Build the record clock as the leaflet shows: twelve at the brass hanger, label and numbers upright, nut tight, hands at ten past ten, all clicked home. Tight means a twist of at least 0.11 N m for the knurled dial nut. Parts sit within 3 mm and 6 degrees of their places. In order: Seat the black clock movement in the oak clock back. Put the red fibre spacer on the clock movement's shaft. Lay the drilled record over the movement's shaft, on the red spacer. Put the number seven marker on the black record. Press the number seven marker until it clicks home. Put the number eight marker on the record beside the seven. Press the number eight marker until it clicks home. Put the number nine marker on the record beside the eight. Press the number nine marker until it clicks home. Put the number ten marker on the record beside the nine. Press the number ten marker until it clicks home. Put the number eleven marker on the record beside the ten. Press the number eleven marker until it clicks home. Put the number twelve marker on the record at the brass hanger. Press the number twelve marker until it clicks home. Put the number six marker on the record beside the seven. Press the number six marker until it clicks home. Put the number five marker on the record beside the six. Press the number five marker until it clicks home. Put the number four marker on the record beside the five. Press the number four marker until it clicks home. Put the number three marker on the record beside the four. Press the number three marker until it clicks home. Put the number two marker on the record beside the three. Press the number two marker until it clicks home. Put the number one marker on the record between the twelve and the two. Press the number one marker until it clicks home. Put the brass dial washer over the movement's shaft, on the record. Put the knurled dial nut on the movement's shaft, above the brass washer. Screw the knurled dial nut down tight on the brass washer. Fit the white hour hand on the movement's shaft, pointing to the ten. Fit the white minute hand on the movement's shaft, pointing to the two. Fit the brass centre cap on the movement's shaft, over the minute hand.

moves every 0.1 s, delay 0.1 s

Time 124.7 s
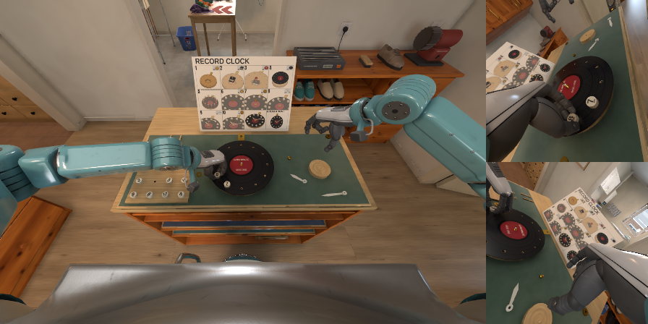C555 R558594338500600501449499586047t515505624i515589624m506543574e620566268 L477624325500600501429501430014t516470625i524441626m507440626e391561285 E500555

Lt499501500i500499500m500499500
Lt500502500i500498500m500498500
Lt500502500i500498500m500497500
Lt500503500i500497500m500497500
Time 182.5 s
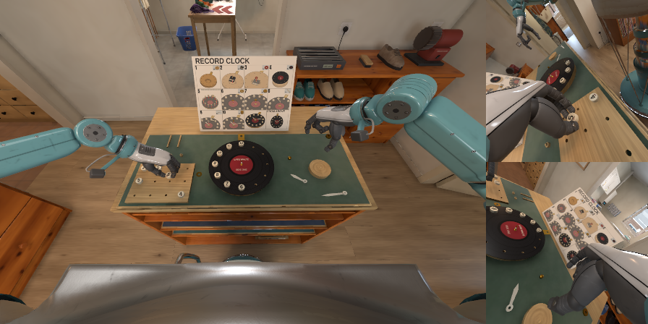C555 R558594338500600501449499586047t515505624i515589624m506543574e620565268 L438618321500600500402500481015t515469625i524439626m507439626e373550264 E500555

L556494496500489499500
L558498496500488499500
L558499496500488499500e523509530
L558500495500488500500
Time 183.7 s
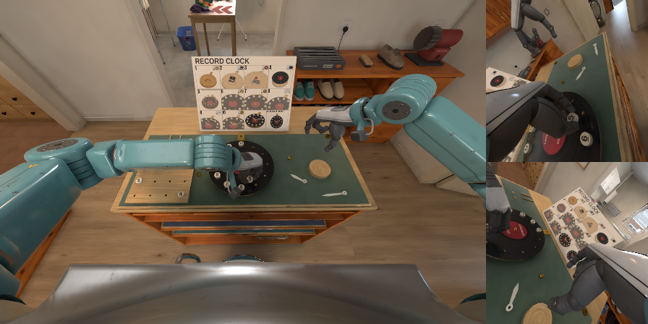C555 R558594338500600501449500586047t515505624i515589624m506543574e620565268 L507617316500600500423500437015t515469625i524439626m507439626e413568296 E500555

L508509499500498499500
L501506500
L500503500500500500500
hold
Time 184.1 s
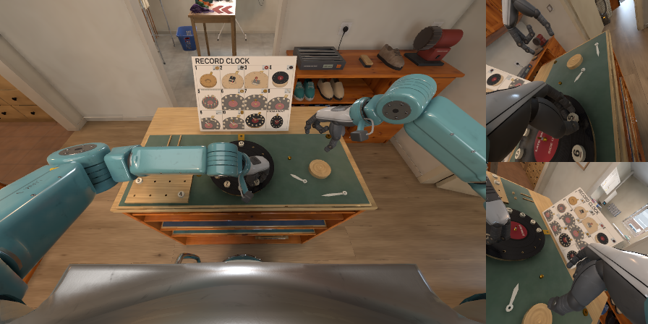C555 R558594338500600501449499586047t515505624i515589624m506543574e620565268 L511621316500600500425500434015t515469625i524439626m507439626e419572296 E500555

hold
hold
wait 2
L499502500501498500500
L499503500501496499500
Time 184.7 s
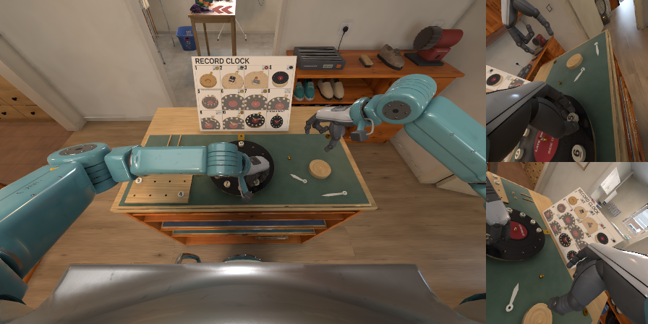C555 R558594338500600501449499586047t515505624i515589624m506543574e620565268 L511621316500600500425500434015t515469625i524439626m507439626e419572296 E500555

L499505499501497499500
L500506500
L500507500
L500506500
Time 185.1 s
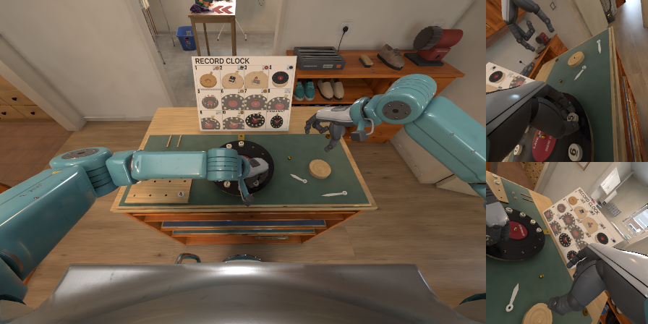C555 R558594338500600501449499586047t515505624i515589624m506543574e620565268 L511623316501600501427502431015t515469625i524439626m507439626e419574295 E500555

L500504500
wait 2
Lt501496499i500503499
Lt500499500i500501500m500501500
Lt500501500i500499500m500499500
Lt500501500i500498500m500498500
Lt500502500i500498500m500498500
Lt500502500i500497500m500497500
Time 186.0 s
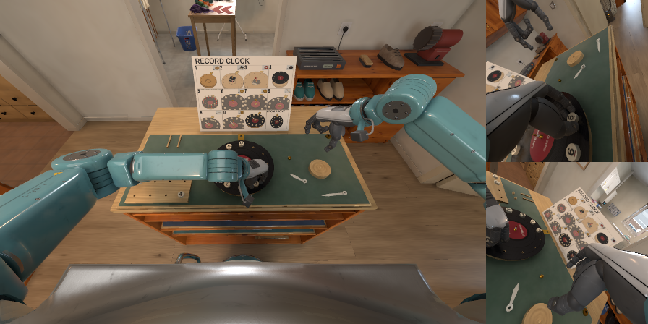C555 R558594338500600501449499586047t515505624i515589624m506543574e620565268 L511624316501600501427502432018t515470625i524437626m507437626e419574294 E500555

Lt500505500i500494500m500494500
Li500494500m500494500
hold
hold
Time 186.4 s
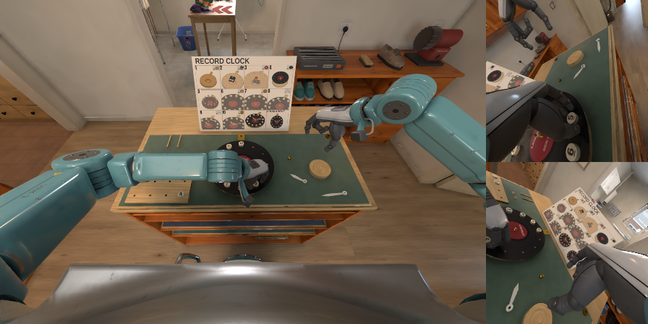C555 R558594338500600501449499586047t515505624i515589624m506543574e620565268 L511624316501600501427502432029t515475625i524431626m507431626e419574294 E500555

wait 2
L500499500
L500493500
L501488501
L505489507503500497500
L510494511505500495500
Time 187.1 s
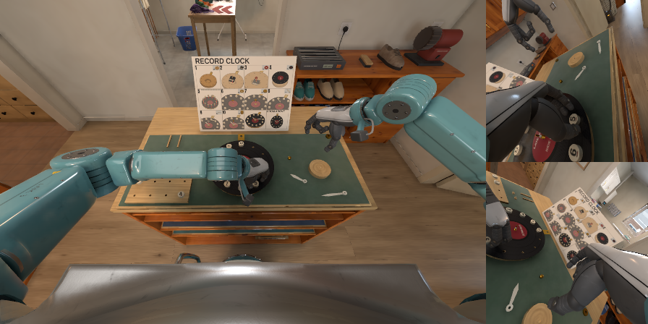C555 R558594338500600501449499586047t515505624i515589624m506543574e620565268 L511622316501600501427502431030t515476625i524430626m507430626e419573295 E500555

L509502510504500495500
L505508507503500497500
L502511503
L500512501i500501499
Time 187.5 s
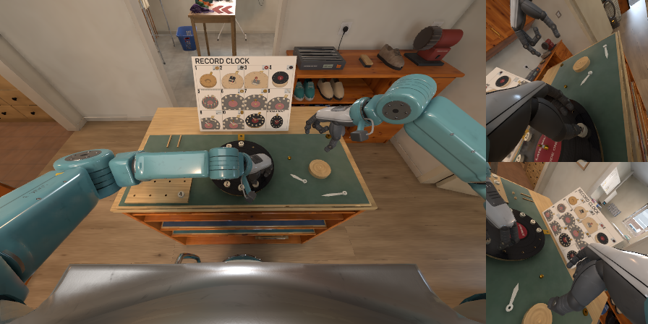C555 R558594338500600501449499586047t515505624i515589624m506543574e620565268 L514621320507599507427510432031t515477625i524430626m507430626e420575294 E500555

L499513501
hold
Lt501497499
hold
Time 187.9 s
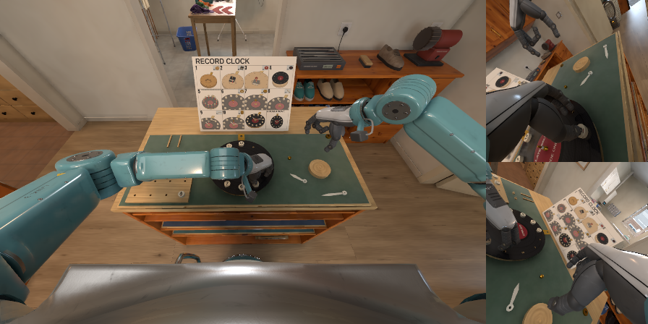C555 R558594338500600501449499586047t515505624i515589624m506543574e620566269 L515622321507600507427510432032t515477624i524431625m507430626e420575295 E500555

L499511501t501500500i500496501m499497500
L499504501t500507500i500491500m499492499e498499500
L498496501t500508501
L488488499500500499500t500509501m500495500
L475483495500501500500
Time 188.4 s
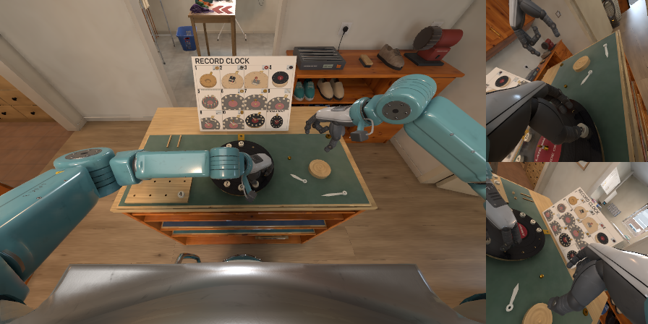C555 R558594338500600500449500586047t515505624i515589624m506543574e620565268 L514621320506600507427509432043t515482624i524424625m506424625e420574295 E500555

L462487493t500501500
L454494492499502501500t500499500
L449499491498502502500
L449500490498502502500e454481477
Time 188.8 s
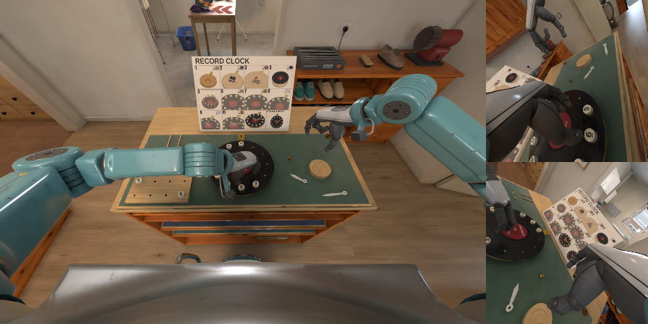C555 R558594338500600501449499586047t515505624i515589624m506543574e620565268 L500616318506600506426509433048t515485624i524422625m506422625e405570291 E500555

L449500490498502502500
L449500491498502502500
L449501491498502502500
L449501492498502502500
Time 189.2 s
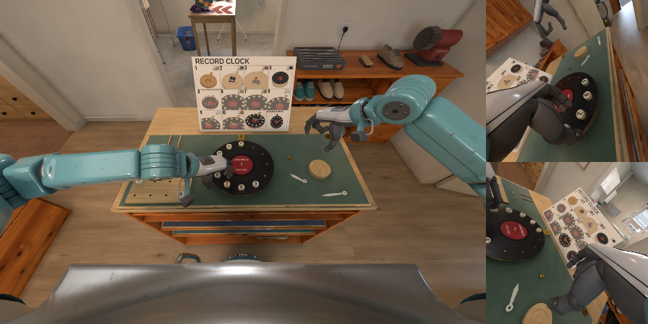C555 R558594338500600501449499586047t515505624i515589624m506543574e620566268 L478616314504600504424506435048t515485625i524422625m506422625e386562280 E500555

L449502492498501502500
L451503491498501502500
L457506492498501502500
L464509494
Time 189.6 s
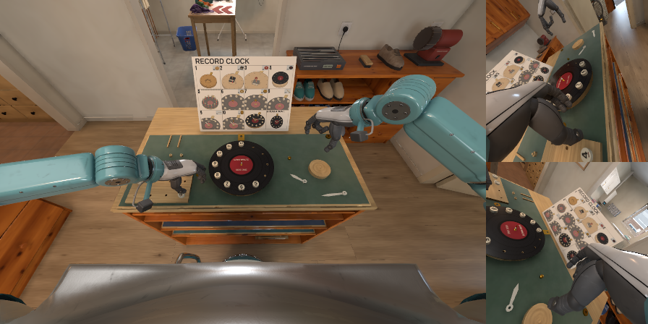C555 R558594338500600501449499586047t515505624i515589624m506543574e620566268 L456617310501600502423502437048t515485625i524422625m506422625e373553264 E500555

L477512496499501501500
L490512498
L498507500
hold
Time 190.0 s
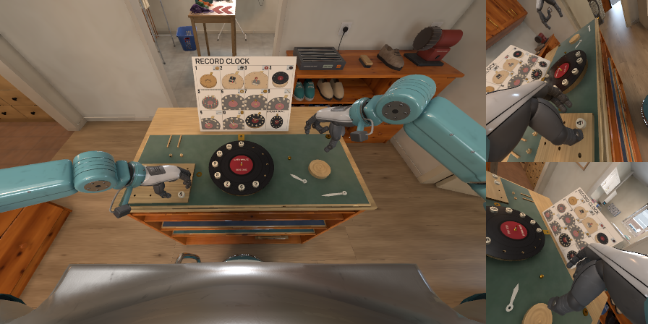C555 R558594338500600501449499586047t515505624i515589624m506543574e620566268 L446621308500600500422500438048t515485625i524422625m506422625e369550256 E500555

L500500500
hold
hold
L500509500t500495500i500504500m500505500
L501517500
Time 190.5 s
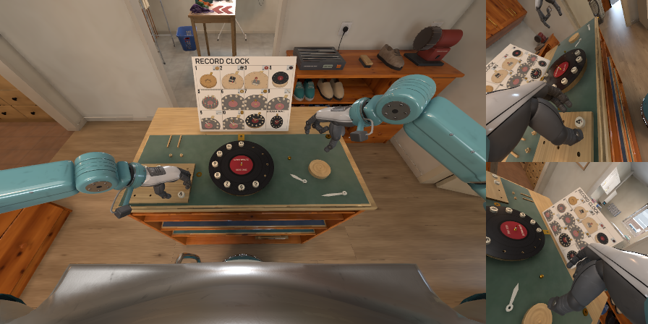C555 R558594338500600501449499586047t515505624i515589624m506543574e620566268 L446622308500600500422500438047t515485625i524422625m506422625e369550256 E500555

L501519500t500495500i500504500m500505500
L500515501t500495500i500504500m500505500
L500509500i500504500m500505500
Lt500496500i500504500m500505500
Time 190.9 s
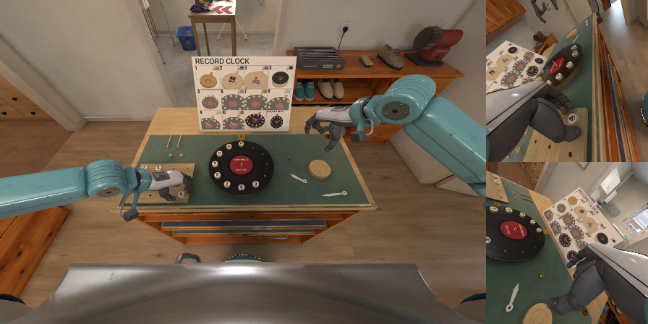C555 R558594338500600501449499586047t515505624i515589624m506543574e620566268 L446629308500600500422500438034t516478625i524428625m506429625e370553257 E500555

Lt499495500i500504501m500505500
Lt500495500i500504501m500505500
Lt500494500i500505500m500505500
Lt500494500i500507500m500505500
